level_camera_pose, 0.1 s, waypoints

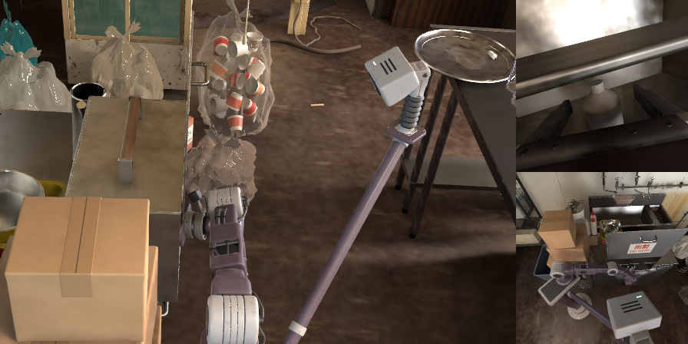R -193 1256 1347, -97 17 14, 15 0 99, 110. Camera 1300, 6 62 78, 100 -10 0
R452814587403517514515500599110

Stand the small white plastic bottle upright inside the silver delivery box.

R454814587403518514515500599110
